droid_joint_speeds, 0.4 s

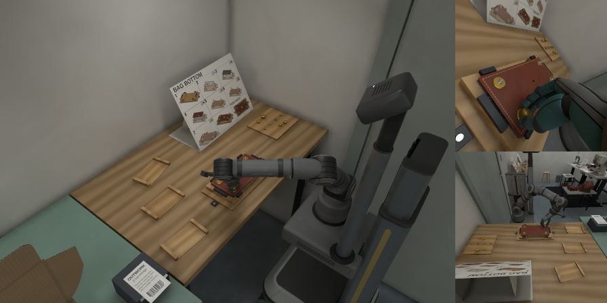R joints 87 -39 119 74 -1 101 112, 358 273 57, 0 0 -100, 20 -98 0, 13, tips 11 27 105, 21 52 105, 6 53 106. Torso joints 342. Base. Camera -179 1008 1006, 46 -60 -65, -79 -62 1

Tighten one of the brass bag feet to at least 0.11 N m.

[-0.68, 0.85, -0.04, 0.88, -0.85, -1.03, -0.72, 0.74, 0.000, -0.014, 0.001, 0.000, 0.005, 0.000, 0.001, 0.006, 0.000, 0.001, 0.000, 0.000, 0.000]
